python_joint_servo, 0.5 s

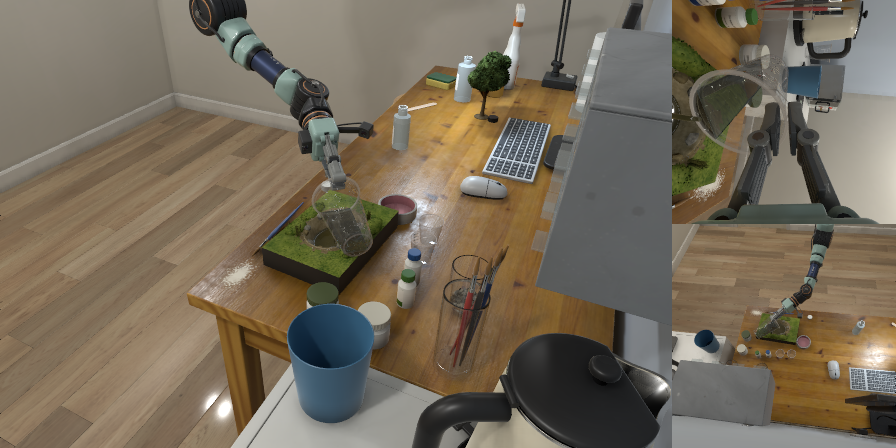R joints 36 -3 72 -93 -33 14, 310 -379 168, 32 -90 -28, 10 -26 96, 7. Torso joints 512. Base. Camera 368 -1179 624, -6 82 -57, 100 8 0
arm.servo_j([0.625, -0.048, 1.249, -1.616, -0.577, 0.244])
arm.gripper.move(0.007)
torso.move(0.512)
base.move(0.000, 0.000, 0.000)

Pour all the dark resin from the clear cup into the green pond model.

arm.servo_j([0.596, -0.038, 1.145, -1.874, -0.653, 0.515])
arm.gripper.move(0.000)
